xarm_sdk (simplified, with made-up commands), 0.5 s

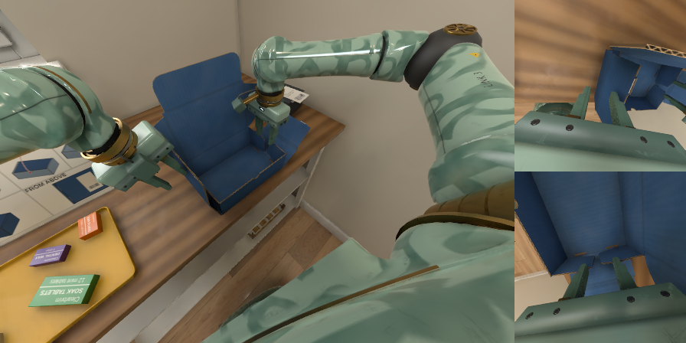R 526 -259 885, 5 1 -100, 97 23 5, 45. L 462 18 935, 6 -31 -95, 22 -92 32, 35. Base. Camera 184 -36 1242, 52 -30 -80, -49 -87 0
right.set_servo_cartesian([526.0, -259.2, 884.6, 177.2, 0.1, 103.3])
right.set_gripper_position(345)
left.set_servo_cartesian([461.6, 17.8, 935.3, 161.5, 0.7, 13.4])
left.set_gripper_position(267)
base.move(0.0, 0.0, 0.0)

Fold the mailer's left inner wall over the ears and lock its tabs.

right.set_servo_cartesian([525.4, -259.0, 874.9, 172.4, 0.1, 103.3])
right.set_gripper_position(203)
left.set_servo_cartesian([473.0, -26.1, 905.1, 152.5, 0.8, 13.3])
left.set_gripper_position(502)
base.move(0.0, -0.1, 0.0)
